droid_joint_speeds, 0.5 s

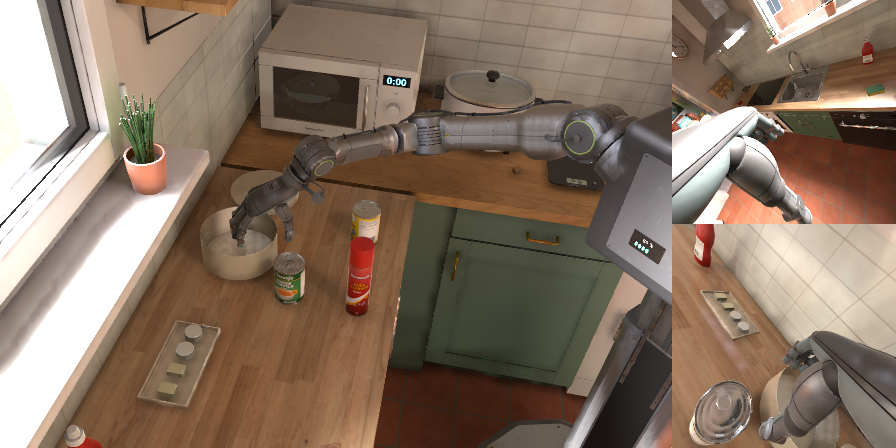R joints 10 63 89 47 -62 24, 605 -692 149, 4 -3 -100, 94 -34 5, 97, tips 18 -2 148, 25 113 149, 5 112 149, -15 114 145, -33 115 127. L joints 23 136 124 119 -55 37, 442 404 599, 0 0 -100, -100 0 0, 114, tips 18 13 147, 25 -124 148, 5 -124 149, -15 -125 145, -33 -123 122. Torso joints 904. Camera 1155 352 1203, -45 -62 -65, -83 56 4

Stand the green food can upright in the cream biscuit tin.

[-0.11, -0.10, 0.44, -0.31, -0.20, 0.38, 0.15, 0.000, 0.000, 0.000, 0.000, 0.000, 0.000, 0.000, 0.000, 0.000, 0.000, 0.000, 0.000, 0.000, 0.000, 0.000, 0.00, 0.00, 0.00, 0.00, 0.00, 0.00, 0.00, 0.000, 0.000, 0.000, 0.000, 0.000, 0.000, 0.000, 0.000, 0.000, 0.000, 0.000, 0.000, 0.000, 0.000, 0.000, 0.000]
